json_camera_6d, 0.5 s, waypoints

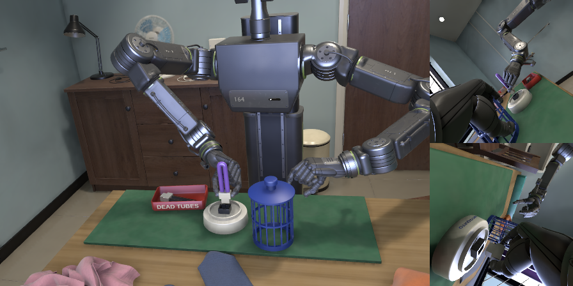R 26 126 955, -15 78 -60, 97 0 -24, 15, tips 13 21 104, 13 58 105, 5 38 53, -9 35 47, -18 35 43. L 205 109 934, -54 77 34, 84 51 20, 26, tips 12 -13 105, 12 -66 105, 5 -36 62, -8 -33 56, -18 -33 50. Camera 1357, -9 -92 -39
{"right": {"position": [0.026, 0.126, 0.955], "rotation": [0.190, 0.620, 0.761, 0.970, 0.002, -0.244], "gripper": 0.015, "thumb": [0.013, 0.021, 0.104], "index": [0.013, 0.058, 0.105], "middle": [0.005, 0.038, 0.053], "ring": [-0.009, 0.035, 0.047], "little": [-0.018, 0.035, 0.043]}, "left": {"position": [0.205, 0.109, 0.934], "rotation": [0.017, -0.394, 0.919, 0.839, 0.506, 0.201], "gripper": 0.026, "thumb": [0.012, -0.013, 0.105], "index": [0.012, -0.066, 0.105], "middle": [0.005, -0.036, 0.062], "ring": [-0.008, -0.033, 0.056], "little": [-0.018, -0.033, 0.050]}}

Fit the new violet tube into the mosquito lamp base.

{"right": {"position": [0.024, 0.134, 0.955], "rotation": [0.174, 0.639, 0.750, 0.967, 0.033, -0.252], "gripper": 0.000, "thumb": [0.015, 0.035, 0.100], "index": [0.015, 0.044, 0.101], "middle": [0.005, 0.038, 0.053], "ring": [-0.009, 0.035, 0.047], "little": [-0.018, 0.035, 0.043]}, "left": {"position": [0.205, 0.109, 0.934], "rotation": [0.017, -0.393, 0.919, 0.839, 0.506, 0.201], "gripper": 0.026, "thumb": [0.013, -0.012, 0.105], "index": [0.012, -0.066, 0.105], "middle": [0.005, -0.037, 0.062], "ring": [-0.008, -0.033, 0.056], "little": [-0.018, -0.033, 0.050]}}
